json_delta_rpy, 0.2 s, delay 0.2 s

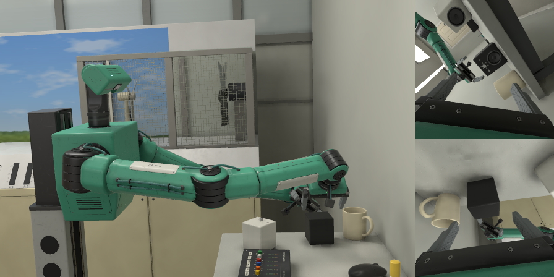R 798 -62 140, -6 64 -76, -100 -10 0, 110. L 778 155 70, 9 -100 0, 76 7 -64, 110. Camera 599 -1602 586, -10 98 -14, 99 10 -5

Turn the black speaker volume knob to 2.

{"right": {"position": {"x": 0.3, "y": -0.9, "z": 7.5}}, "left": {"position": {"x": 0.0, "y": -0.1, "z": 0.0}}}
